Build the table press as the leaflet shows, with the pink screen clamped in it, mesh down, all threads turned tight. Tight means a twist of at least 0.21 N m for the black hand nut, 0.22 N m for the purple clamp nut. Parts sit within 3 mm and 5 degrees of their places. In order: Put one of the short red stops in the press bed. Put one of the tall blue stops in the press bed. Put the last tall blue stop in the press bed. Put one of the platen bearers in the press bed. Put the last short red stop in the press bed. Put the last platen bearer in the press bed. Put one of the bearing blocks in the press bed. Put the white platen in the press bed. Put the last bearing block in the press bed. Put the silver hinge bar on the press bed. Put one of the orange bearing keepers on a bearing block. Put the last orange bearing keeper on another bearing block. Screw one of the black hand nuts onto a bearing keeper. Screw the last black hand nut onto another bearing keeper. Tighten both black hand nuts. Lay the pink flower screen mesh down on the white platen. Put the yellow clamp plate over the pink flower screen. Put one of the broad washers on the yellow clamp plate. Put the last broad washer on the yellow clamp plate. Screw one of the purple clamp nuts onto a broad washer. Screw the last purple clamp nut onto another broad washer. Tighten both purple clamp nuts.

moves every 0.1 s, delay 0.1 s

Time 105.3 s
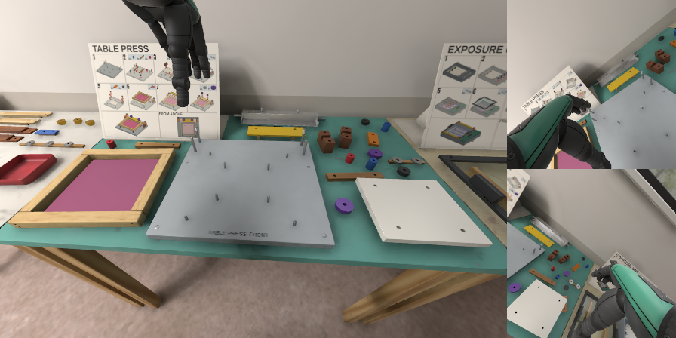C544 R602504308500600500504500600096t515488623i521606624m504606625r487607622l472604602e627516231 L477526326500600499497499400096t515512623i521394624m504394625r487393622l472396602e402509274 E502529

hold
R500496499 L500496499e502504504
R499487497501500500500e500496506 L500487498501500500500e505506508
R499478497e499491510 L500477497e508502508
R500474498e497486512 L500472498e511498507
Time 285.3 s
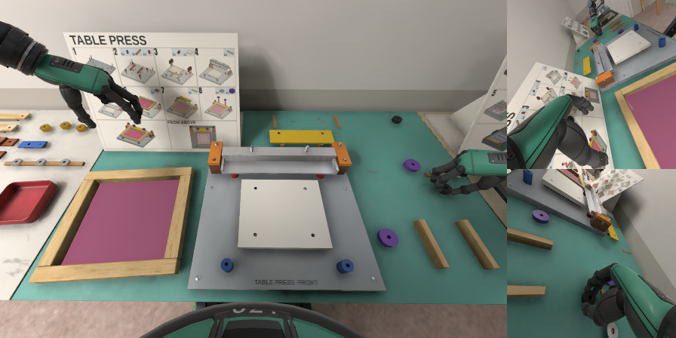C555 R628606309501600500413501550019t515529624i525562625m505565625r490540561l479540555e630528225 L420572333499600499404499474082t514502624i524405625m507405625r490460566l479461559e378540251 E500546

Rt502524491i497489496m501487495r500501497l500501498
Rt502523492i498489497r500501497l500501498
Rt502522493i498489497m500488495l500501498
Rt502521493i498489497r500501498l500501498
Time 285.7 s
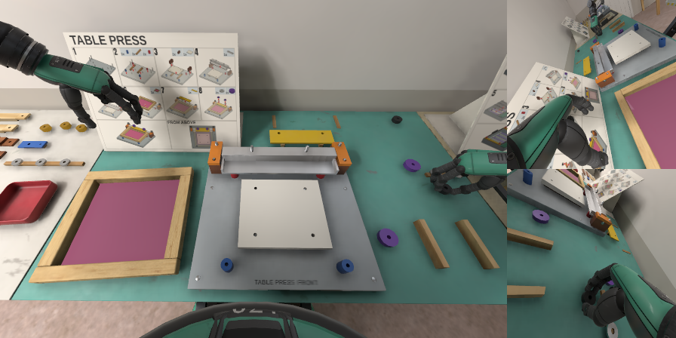C555 R628606309501600500413501550020t515529624i524563625m507565625r490541558l478541553e630528225 L420572333499600499404499474082t514502624i524405625m507405625r490460566l479461559e378540251 E500546

Rt502520494i498490497m499489496
Rt502519494r500501499
R497491501t502518494i498491497m500490496r499502499
R492476503
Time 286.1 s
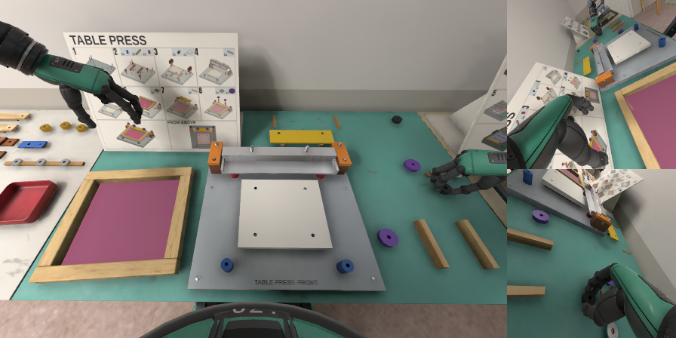C555 R628606309501600499413501550020t515529624i524563625m505565625r490542556l478542551e630528225 L420572333499600499404499474082t514502624i524405625m507405625r490460566l479461559e378540251 E500546

R477469509
R457473515t501520494i499490497m500489496
R444479520t501521493i499489496
R439481522500500501500m500489495
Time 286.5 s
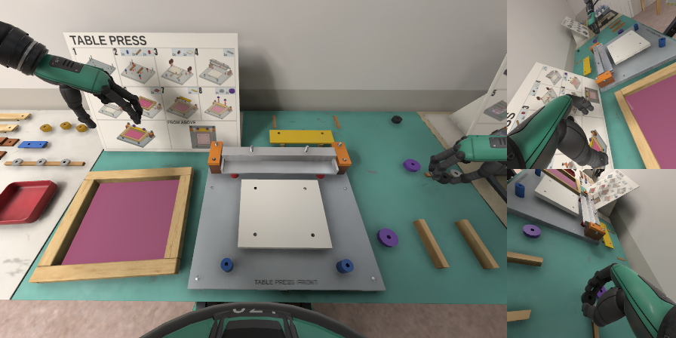C555 R615595313501600500413501550020t515529624i524563625m505565625r489543556l478542551e630527225 L420572333499600499404499474082t514502624i524405625m507405625r490460566l479461559e378540252 E500546

R439481523
R439481522t502521493i498490497
R439481522
R439481522t502522492m500488495
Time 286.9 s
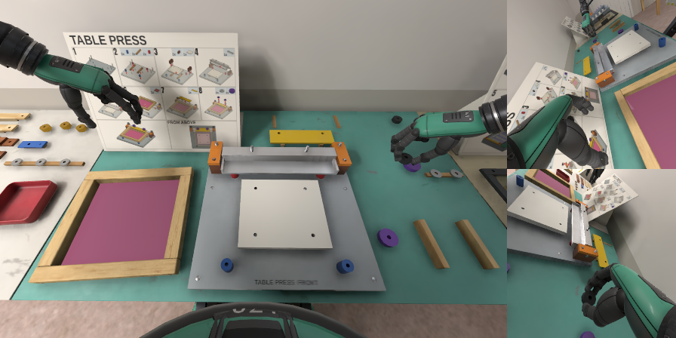C555 R589587323500600499414501550020t515529624i524563625m505565625r489543556l478542551e630532235 L420572333499600499404499474082t514502624i524405625m507405625r490460566l479461559e378540251 E500546

R440482522
R443483520e490510541
R454491516e490506534
R472504510
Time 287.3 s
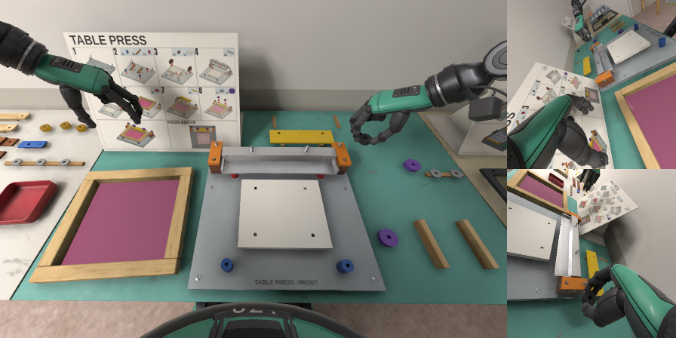C555 R565580331500600499414501550020t515529624i524563625m505565625r489543556l478542551e626537250 L420572333499600499404499474082t514502624i524405625m507405625r490460566l479461559e378540251 E500546

R487512504
R496508501
hold
hold
